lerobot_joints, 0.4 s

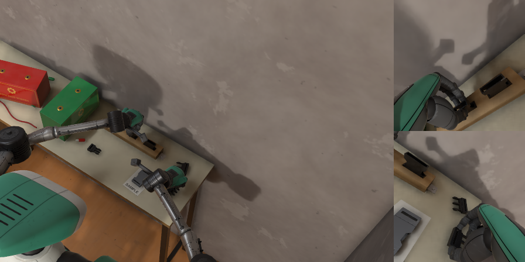R joints 74 40 -75 103 36 -79 72, 573 -113 820, 0 1 -100, 99 -15 0, 21, tips 15 21 124, 16 69 125, 7 44 70, -10 40 62, -21 39 56. L joints 80 26 -71 77 38 -74 48, 675 115 852, 2 13 -99, -100 0 -2, 8, tips 15 -33 124, 23 -56 126, 6 -57 125, -10 -43 56, -22 -41 51. Torso joints 198. Camera -225 -524 2455, 53 23 -82, 51 -86 9
{"right_j1.pos": 74.5, "right_j2.pos": 39.8, "right_j3.pos": -75.3, "right_j4.pos": 103.4, "right_j5.pos": 35.7, "right_j6.pos": -79.1, "right_j7.pos": 72.1, "right_grip.pos": 22, "right_thumb_x.pos": 15.3, "right_thumb_y.pos": 20.6, "right_thumb_z.pos": 124.2, "right_index_x.pos": 15.7, "right_index_y.pos": 69.2, "right_index_z.pos": 125.0, "right_middle_x.pos": 6.5, "right_middle_y.pos": 43.9, "right_middle_z.pos": 69.8, "right_ring_x.pos": -9.9, "right_ring_y.pos": 40.0, "right_ring_z.pos": 62.2, "right_little_x.pos": -20.7, "right_little_y.pos": 39.3, "right_little_z.pos": 55.6, "left_j1.pos": 80.3, "left_j2.pos": 26.3, "left_j3.pos": -71.1, "left_j4.pos": 76.9, "left_j5.pos": 37.6, "left_j6.pos": -73.7, "left_j7.pos": 47.8, "left_grip.pos": 9, "left_thumb_x.pos": 14.8, "left_thumb_y.pos": -33.1, "left_thumb_z.pos": 124.3, "left_index_x.pos": 23.3, "left_index_y.pos": -55.9, "left_index_z.pos": 125.7, "left_middle_x.pos": 5.9, "left_middle_y.pos": -56.9, "left_middle_z.pos": 125.0, "left_ring_x.pos": -10.0, "left_ring_y.pos": -43.2, "left_ring_z.pos": 55.7, "left_little_x.pos": -21.7, "left_little_y.pos": -41.5, "left_little_z.pos": 51.0, "t1.pos": 198.3}

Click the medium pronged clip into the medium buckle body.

{"right_j1.pos": 77.9, "right_j2.pos": 40.1, "right_j3.pos": -69.3, "right_j4.pos": 98.7, "right_j5.pos": 56.5, "right_j6.pos": -78.5, "right_j7.pos": 61.9, "right_grip.pos": 7, "right_thumb_x.pos": 16.3, "right_thumb_y.pos": 35.9, "right_thumb_z.pos": 121.2, "right_index_x.pos": 17.5, "right_index_y.pos": 53.7, "right_index_z.pos": 121.1, "right_middle_x.pos": 6.6, "right_middle_y.pos": 43.9, "right_middle_z.pos": 65.3, "right_ring_x.pos": -9.9, "right_ring_y.pos": 40.4, "right_ring_z.pos": 57.8, "right_little_x.pos": -20.7, "right_little_y.pos": 39.4, "right_little_z.pos": 53.3, "left_j1.pos": 81.1, "left_j2.pos": 26.7, "left_j3.pos": -70.4, "left_j4.pos": 78.0, "left_j5.pos": 38.3, "left_j6.pos": -75.0, "left_j7.pos": 47.5, "left_grip.pos": 17, "left_thumb_x.pos": 14.7, "left_thumb_y.pos": -28.6, "left_thumb_z.pos": 124.3, "left_index_x.pos": 23.5, "left_index_y.pos": -62.1, "left_index_z.pos": 125.7, "left_middle_x.pos": 6.0, "left_middle_y.pos": -62.4, "left_middle_z.pos": 125.1, "left_ring_x.pos": -10.1, "left_ring_y.pos": -43.5, "left_ring_z.pos": 55.5, "left_little_x.pos": -21.3, "left_little_y.pos": -41.5, "left_little_z.pos": 51.1, "t1.pos": 197.6}
